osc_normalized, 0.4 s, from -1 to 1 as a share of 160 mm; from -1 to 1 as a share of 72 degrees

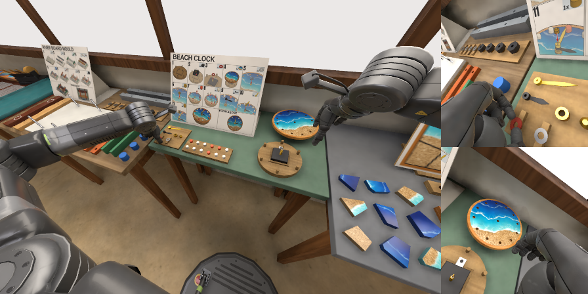R 557 -96 929, -4 7 -100, 99 -11 -4, 72, tips 15 5 125, 21 89 126, 4 94 126, -13 94 122, -28 96 107. L 473 484 792, 0 0 -100, -57 -82 0, 6, tips 18 -31 106, 18 -61 108, 6 -44 67, -10 -41 60, -22 -41 55. Base. Camera 159 33 1251, 59 29 -76, 37 -93 -6

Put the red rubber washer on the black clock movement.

[0.116, -0.067, -0.049, 0.097, 0.061, -0.188, 0.17, 0.000, 0.084, 0.001, 0.000, -0.090, 0.000, 0.000, -0.099, 0.000, 0.000, -0.097, 0.000, 0.005, -0.112, 0.016, 0.000, 0.000, 0.000, 0.000, 0.000, 0.000, 0.92, 0.000, 0.000, 0.000, 0.000, 0.000, 0.000, 0.000, 0.000, 0.000, 0.000, 0.000, 0.000, 0.000, 0.000, 0.000, 0.000, 0.000, 0.000]
